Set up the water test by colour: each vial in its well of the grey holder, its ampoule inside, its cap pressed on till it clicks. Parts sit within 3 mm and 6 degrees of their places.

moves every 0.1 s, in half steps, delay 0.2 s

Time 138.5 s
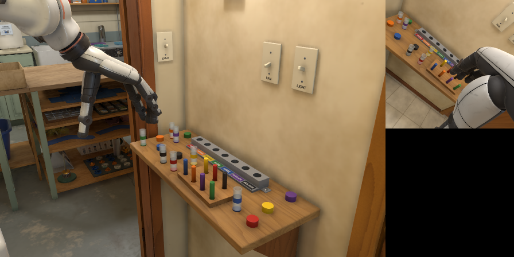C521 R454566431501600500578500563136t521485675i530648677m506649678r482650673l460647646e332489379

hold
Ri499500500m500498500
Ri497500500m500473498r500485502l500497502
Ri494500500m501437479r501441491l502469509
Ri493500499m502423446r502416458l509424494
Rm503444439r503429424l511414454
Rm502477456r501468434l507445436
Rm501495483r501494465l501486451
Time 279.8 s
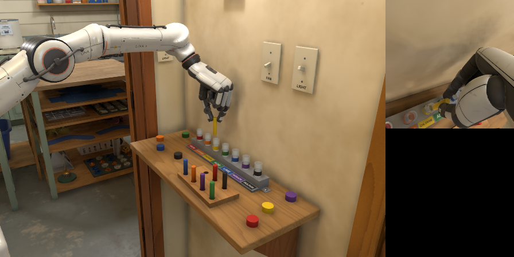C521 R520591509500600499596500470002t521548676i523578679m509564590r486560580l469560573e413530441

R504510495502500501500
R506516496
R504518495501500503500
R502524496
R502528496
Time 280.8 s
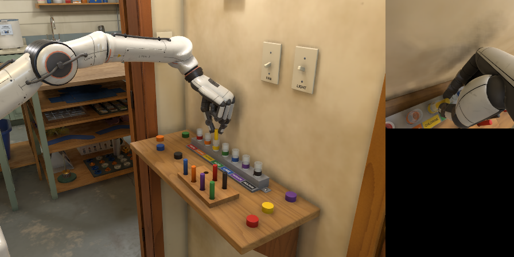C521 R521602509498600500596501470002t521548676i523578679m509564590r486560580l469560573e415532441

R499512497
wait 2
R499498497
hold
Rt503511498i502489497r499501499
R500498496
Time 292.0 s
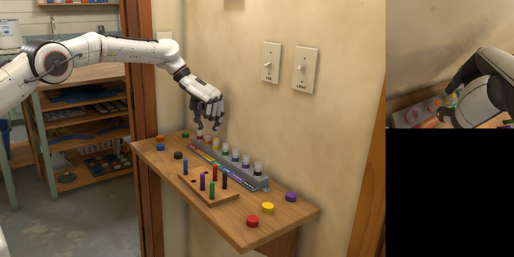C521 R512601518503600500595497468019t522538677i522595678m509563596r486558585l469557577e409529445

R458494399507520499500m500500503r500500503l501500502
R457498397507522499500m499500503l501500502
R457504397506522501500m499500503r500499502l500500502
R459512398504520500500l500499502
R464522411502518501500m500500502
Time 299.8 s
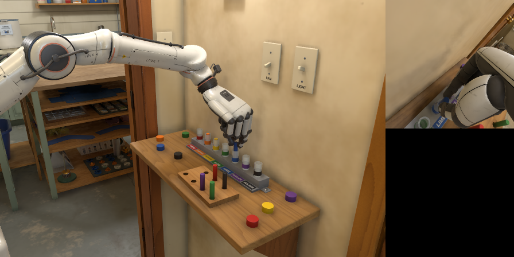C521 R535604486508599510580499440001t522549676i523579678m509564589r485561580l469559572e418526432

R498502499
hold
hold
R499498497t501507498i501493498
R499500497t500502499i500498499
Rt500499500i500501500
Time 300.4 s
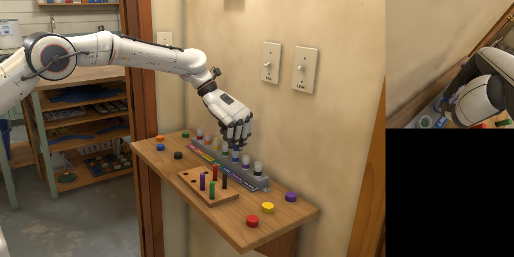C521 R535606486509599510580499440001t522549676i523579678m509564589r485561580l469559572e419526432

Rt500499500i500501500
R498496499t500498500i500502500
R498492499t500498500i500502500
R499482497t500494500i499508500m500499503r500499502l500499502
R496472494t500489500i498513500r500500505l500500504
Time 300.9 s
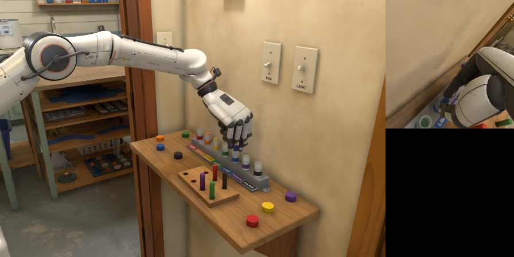C521 R535607486509599510580499440004t521547676i523581678m509564589r485561580l469559572e419526432

R482462477500496500500i498513500m500499510r500498505l501497507
R465456455500494500500t500495500m500499506r500498509l501498504
R451460436502492501500m500497507l502496505
R441476425501490503500m500498506r500499507l501498504
R437492419499490502500r500500503
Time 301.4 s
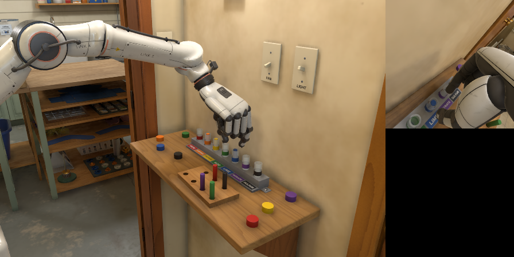C521 R531599481509599511581499442021t521536676i521596678m509562597r486559586l469557579e414517428

R438498417500490500500r500500502l501500502
R437508419499490502500m500501502r500499502l501501502
R440514422499490502500m500501502
R451524437497492501500
R462530451497496501500m499501502
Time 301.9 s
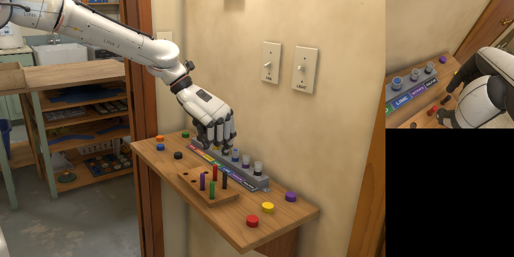C521 R515597460508599512587500450021t521536676i521597678m509560603r486557593l470555583e397497411

R479528473499498502500m499502502
R490520487499498502500
Rm500501501
R499502497
hold
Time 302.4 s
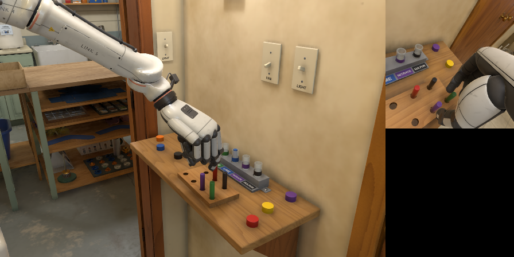C521 R506603449507599513589499454022t521536676i521597678m509561605r486557594l470555584e391493405

hold
R497510501
R499520502
R501530503
R501530503
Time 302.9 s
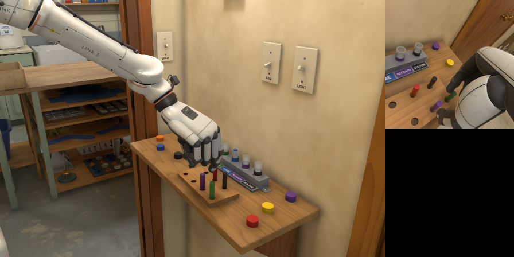C521 R506605449506599512589500454022t521536676i521597678m509562605r486557594l470555584e392493406

R499524502
R500512500
hold
R498500499
hold
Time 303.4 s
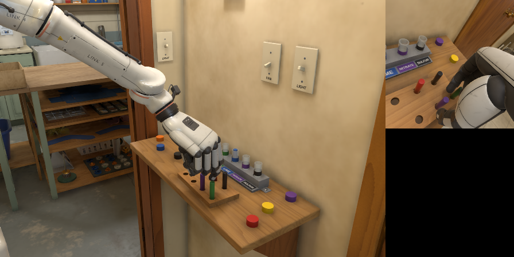C521 R507612450506599512589500454022t521536676i521597678m509562605r486557594l470555584e395495408

hold
Rt500502501i500497500
Rt500504501i500495500
Rt500504500i500494500
Rt500506500i500494500
Rt500506500i501494500
Ri501494500m499500500
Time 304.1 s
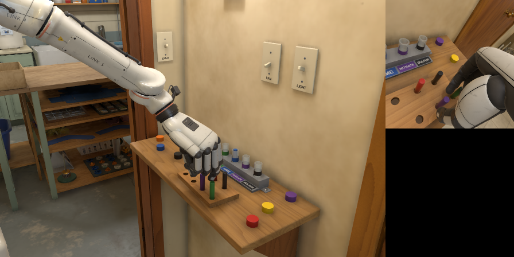C521 R507612450506599512589500454018t521539677i522594678m509562605r486557594l470555584e395495408

Rt500505500i501494500
Rt500505500i501494500
Rt500505500i501494500
Rt500505500i500494500m501500500
Rt500501499i499498499
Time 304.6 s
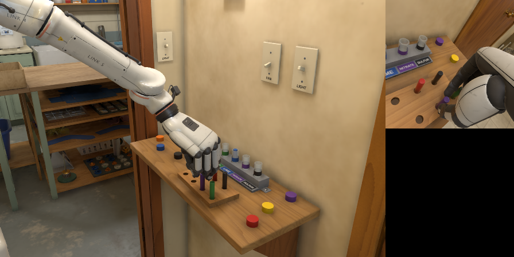C521 R507612450506599512589500454004t522547677i523584679m508562605r486557594l470555584e395495408

Rt500505498i500495498m501500499r500501499
Rt500509497i501492497m500500496r500500496l500501497
Rt501511497i502490497m500499495l501500496
R499496497m500500495r500500496l501501496
R499484497m500500495r500500496l501501496
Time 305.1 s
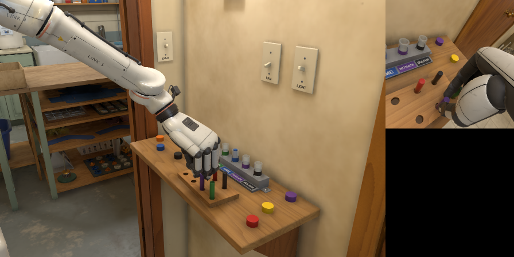C521 R507612450506599512589500454000t521550677i523581678m509562604r486557593l470556584e395495408

R500468500m500500496r500500496
R508446506500502500500m500500496r500501496l500501497
R520430515500506500500m500500496r500501496l500501497
R542426529500508500500
R558434542499510502500i501491497m500500496r500501496l500501497
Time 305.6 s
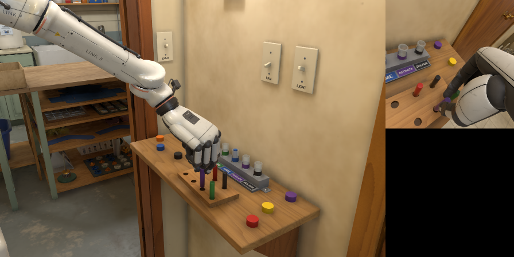C521 R508606451507599512589500454000t521550676i523580678m509562597r486557587l470557577e393494407

R571448552499510502500t501510497m500500496r500501496l500501497
R577460555500510500500
R576470552501510498500m500501497r499502498
R572478551501510498500
R565490546501508498500
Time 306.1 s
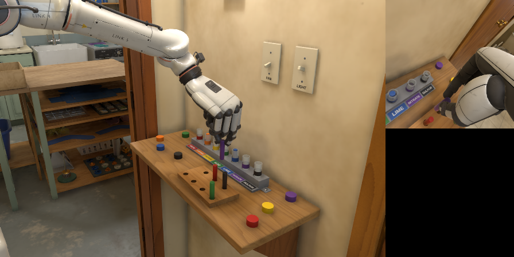C521 R524590462506599511584500446000t521551676i523580678m509562591r486558581l469559573e404502415

R557506540501506498500m500501499r500502499
R540516528502504496500
R520518513
R506510502t501509498
Rt501508498i501493498
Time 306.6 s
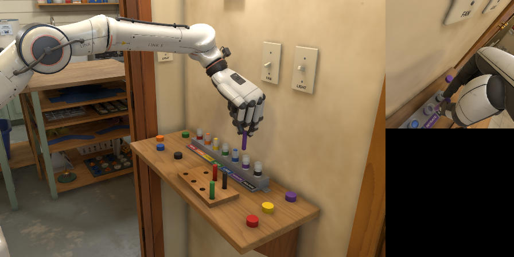C521 R540589474507599510580501440000t521551676i523580678m509564589r486561580l469559572e420522426

Rt501505499i500496499m500500501
Rt501504499m500499503r500499502l501500502
Rm500499504r500499503l501499503
R500502500498500499500m500499504r500499503
R501506503496500500500m500500503r500499502
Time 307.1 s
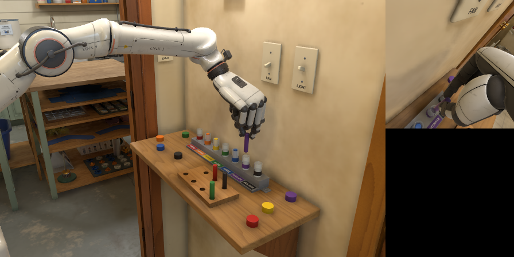C521 R541591474508599511580500440001t521550677i523581678m509564590r486561580l469559573e420523426

R501508503495500502500
R501508503495502502500
R502508501496500500500
R500510500496500500500
R500508500
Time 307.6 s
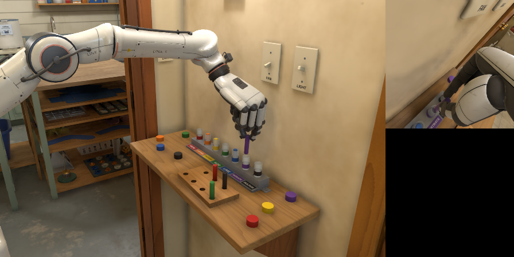C521 R542592475507599508580499439000t521550677i523581678m509563594r486559583l470558575e422527428

R498510499
R499508497
R499508497
R498510499
R498510499
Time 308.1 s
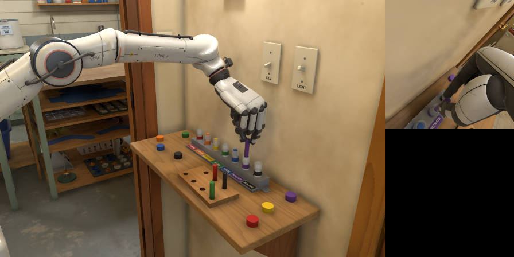C521 R542596475507600505579498439000t521550677i523581678m509563594r486559583l470558575e423529430

R498508499
R499508497
R499508497
R497508497
R496508498
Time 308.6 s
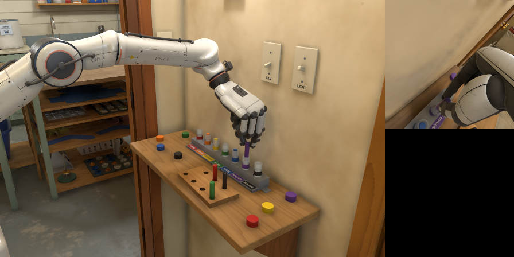C521 R542599475507600505579498439000t521550677i523581678m509563594r486559583l470558575e423530430

R498508499
R498508499
R499510497
R499508497
R499508497
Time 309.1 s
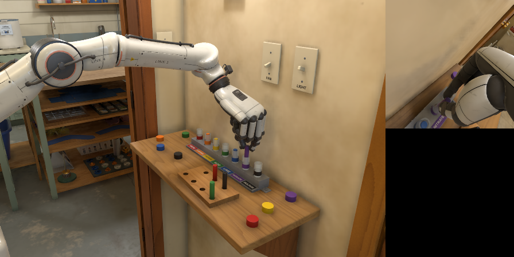C521 R542601475507600505579498439000t521550677i523581678m509563594r486559583l470558575e423530430

R498510499t500504499m500500501r500500501l500500501
R498510499
R498508499
R498508499
R499506497
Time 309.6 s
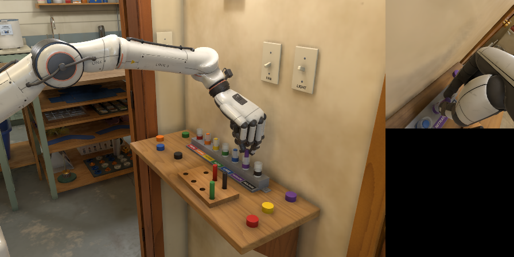C521 R542605475507600505579498439001t521550677i523581678m509563595r486559584l469558576e423530430

R499502497
hold
hold
R498498499t500503499i501497499
R498500499t500501500i500499500
Rt500499500i500501500
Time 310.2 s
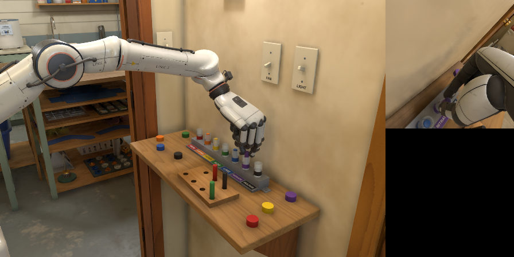C521 R542606475507600505579498439001t521550677i523581678m509563595r486559584l469558576e423531430

Rt500498500i499502500
R498496499t500498500
R498492499t500497500i499503500
R497484497t500494500i499508500m500499502r500499502l500499502
R496474494t500489500i499513500m500500503r500498504
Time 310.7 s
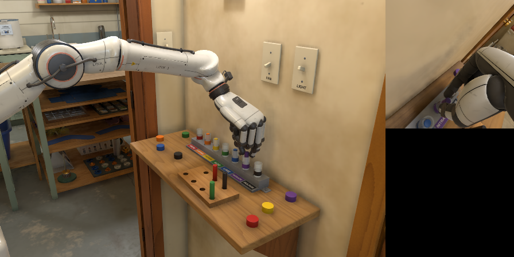C521 R542607475507600505579498439003t521548677i522582678m509563595r486559584l469558576e423531430

R485460480i499512500r500498507l500500504
R471452466503500499500m499500503r500499506l500500504
R456460446m499500503r500500503l500500502
R444478432504500500500m499500503r500500503l500500502
R439498428504500500500m500500503l501500502
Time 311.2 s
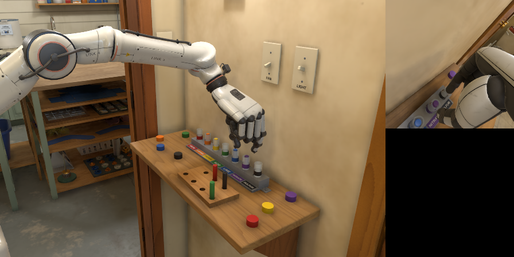C521 R539599472508600506579498439021t521537677i521596678m509563598r486557591l469557580e420522427

R441510429504500500500m500500503
R451524442m500500503l501499501
R462532457t501500500m500500503l500499501
R478530475499500502500l500499501
R490522487
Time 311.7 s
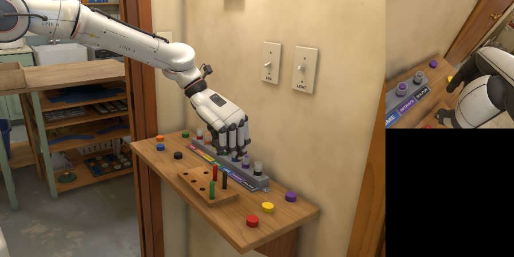C521 R526598455509599510580499439022t521536677i521597679m509562603r486557594l470557583e405503414

Rm500500501
R498504499
R498498499
hold
R498498499
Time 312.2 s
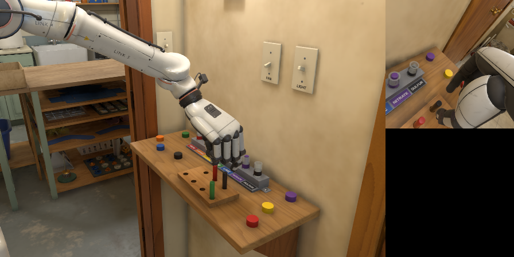C521 R522604451508599510580499440022t521536677i521597679m509562605r486557594l469556584e404502413

R499508502
R499520502
R501528503
R501530503503500499500
R499524502
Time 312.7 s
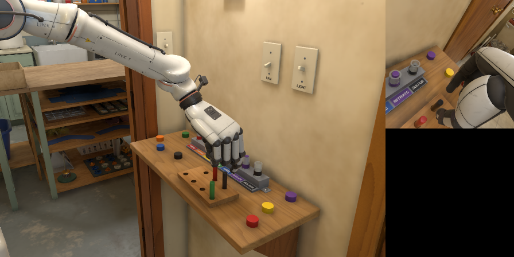C521 R522607451508599510580499440022t521536677i521597679m509562605r486557594l469556584e405502413

R498514499
R500504500
hold
hold
hold
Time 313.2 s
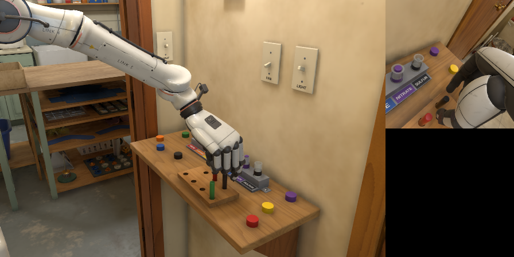C521 R523612452508599511580500440022t521536677i521597679m509562605r486557594l469556584e407504414

Rt500506500i500493500
hold
Ri500493500
Rt500505500i501493500
Rt500504500i501493500
Rt500505500i501493500
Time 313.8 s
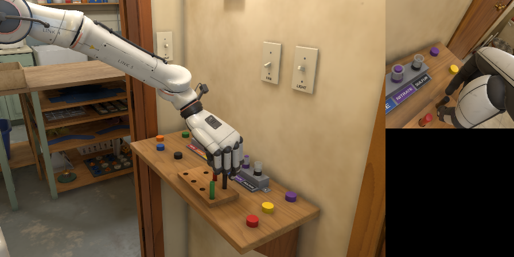C521 R523612452508599511580500440013t522542677i522591679m509562605r486557594l469556584e407504414

Rt500505500i501493500
Rt499505500i500493500
Rt499505500i500493500
Rt500502499i500496498
Rt501506498i501493497m500500498r500500498l501500499
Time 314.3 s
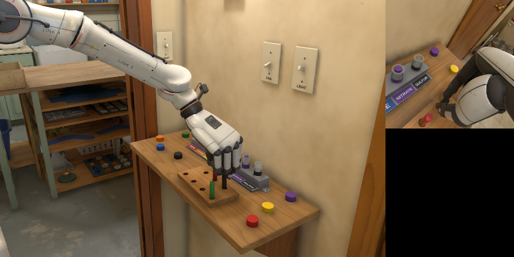C521 R523612452508599511580500440002t521548677i523581679m509562605r486557594l469556584e407504414

Rt502510496i502490495m500499495r500500496l501501496
R498494499t501511497r500500496
R498482499t501511497i502489497m500500495r500500496l501501496
R502464501m500500495r500500496l501501497
R510444502r500500496l500501497
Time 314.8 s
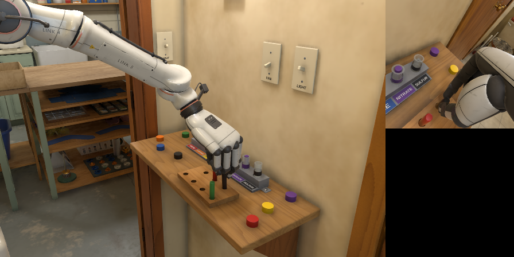C521 R523612452508599511580500440000t522549676i523579678m509561601r486557590l470557580e407504414

R527434509m500500496r499501496l500501497
R550432521m500500496r499501496l500501497
R566442528
R575452532m500500496r500501496l500501497
R572466531
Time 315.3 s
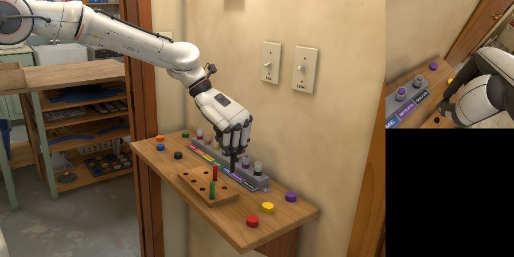C521 R531596456508599511580500439000t522549676i523579679m509562594r486558584l470559575e408505414

R564478528m500501497r500502497l500501498
R549490519
R528500510m500502498r499502499
R513504506
hold
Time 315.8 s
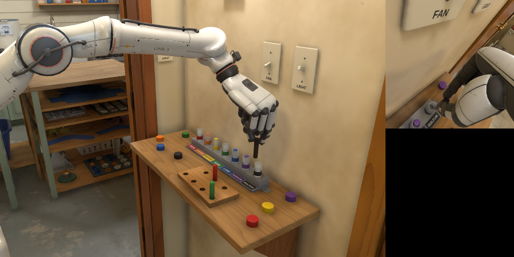C521 R547590462507599510580500439000t522549676i523579679m509563590r486559580l469560573e422521421

hold
hold
R501506498
R503514497
R503520497
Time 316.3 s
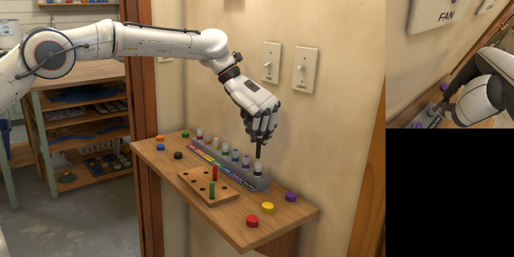C521 R548591463508599511580500440001t522549676i523579679m509564589r485560580l469560573e423523422

R501520498
R499524497
R499526497
R499530497
R498532499
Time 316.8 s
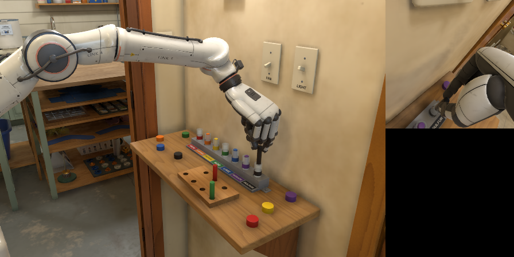C521 R549597463508599511580500440001t522549676i523579679m509564589r485560580l469560573e424525422

R498530499
R496524498
R496516498
R498506499
hold
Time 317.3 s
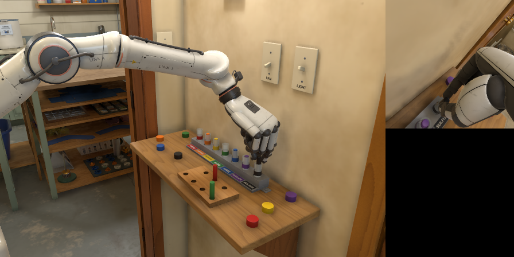C521 R549606463508599511580500440001t522549676i523579679m509564589r485560580l469560573e425526422

hold
R498498499
hold
Rt501507498i501491497r500501499
R498500499t500502499i500497499
Rt500499500i500501500r500499500
Rt500499500i500502500r500499500
Rt500499500i500502500
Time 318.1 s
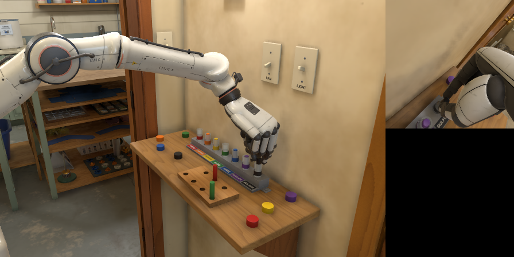C521 R549606463508599511580500440002t522549676i523579679m509564589r486561580l469560572e425526422

R499496497t500498500i500502500
R499492497t500494500i499507500m500499502r500500502l500499502
R498484499t500490500i498513499m500501505r500499502l499500504
R494474498498500499500t500489500i498514499m500499507r500498508l500498505
R478462486497498501500t500493500m500498511l502497508
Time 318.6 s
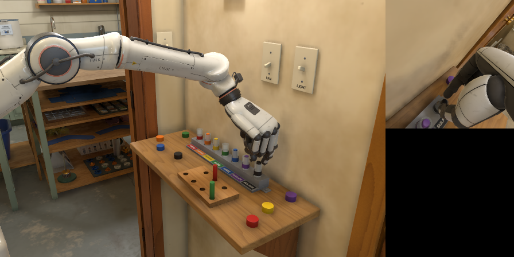C521 R549606463508599511580500440007t521545677i523583679m509564590r486559580l469560573e425526422

R457456473497494503500t500498500i500504500l502496505
R439462459494492504500m499501505r500500503l501499503
R425476451493490506500t500501500m499500503r500500503l500500503
R420490448493490506500m500500503r500500503
R421498446491490507500r500500503
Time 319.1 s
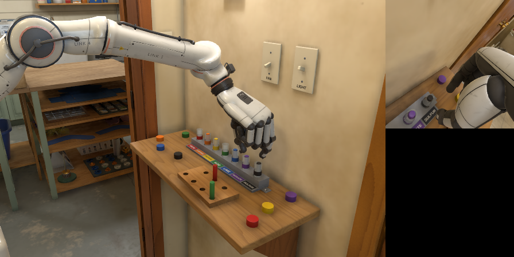C521 R541597457507599508582499443023t521536677i522597678m509562602r486557589l470556581e417514418

R420508448491490507500m500500502r500500503l501499501
R424514450493490506500
R438522458493492506500
R456528470496494505500
R476528485497496503500
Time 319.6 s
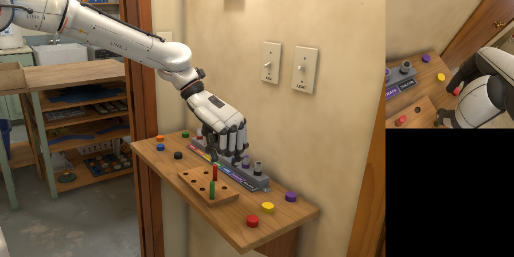C521 R520598443503600502587499451022t521536677i522597678m509562605r486557593l470555584e401498408

R488520493
R496508498499500502500
hold
hold
hold
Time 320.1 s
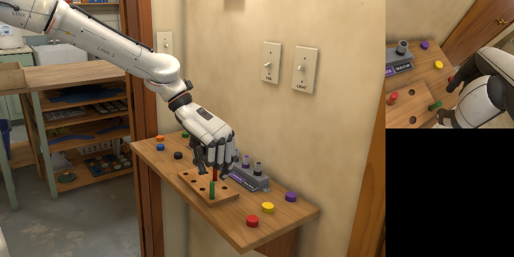C521 R513604439501600499589499454022t521536677i522597678m509562605r486557594l470555584e398496407

R498508499
R498520499
R498530499
R497532497
R497524497
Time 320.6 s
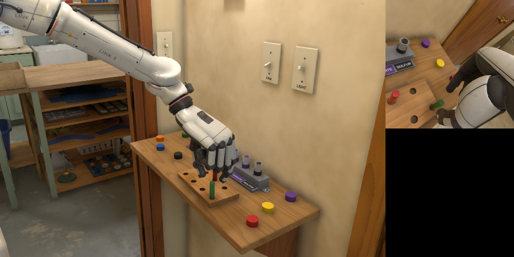C521 R513607439500600499589500454022t521536677i522597678m509562605r486557594l470555584e399497407

R498512499
hold
R498500499
hold
hold
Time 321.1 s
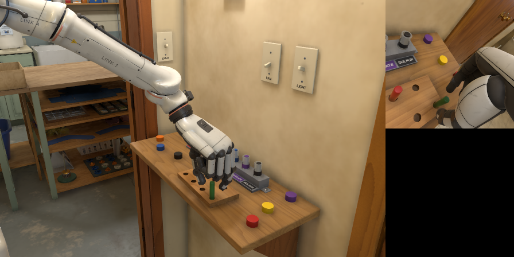C521 R513612439500600499589500454022t521536677i522597678m509562605r486557594l470555584e401498408

Rt500505500i500495500
hold
Ri500495500
Rt500504500i500495500
Rt500504500i500495500
Ri500495500
Rt500504500i500494500
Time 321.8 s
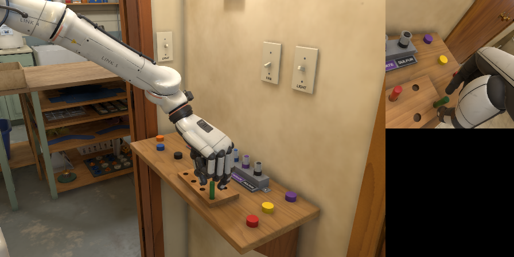C521 R513612439500600499589500454014t521541677i522592678m509562605r486557594l470555584e401498408

Rt500504500i500495500
Rt500504500i501494500
Rt500504500i501494500
Rt500504500i501494500
Rt500501499i500498499
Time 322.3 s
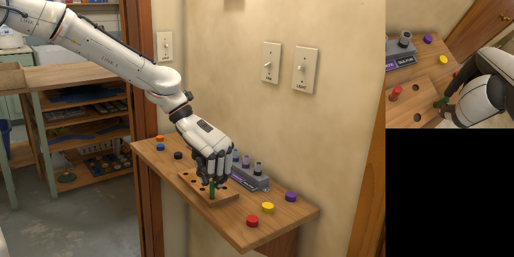C521 R513612439500600499589500454004t522548677i522583678m509562605r486557594l470555584e401498408

Rt500504499i500495498m500500499r500500499l500501499
Rt500508498i501492497m500499495r500500496l501501496
Rt501510497i502491497
Rm500500495r500500496l501501496
R498492499t501510497i501490497m500500495r500500496l501501496
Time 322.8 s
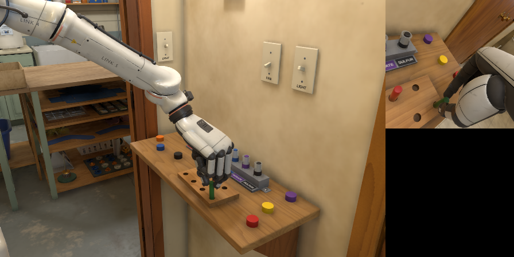C521 R513612439500600499589500454001t521549677i523580678m509562604r486557592l470556583e401498408

R498480499i501490497r500500496
R500462504m500500496r500501496l500501497
R503442514m500500496r500501496l500500497
R508432536
R513438560m500500496r500501496l500501497
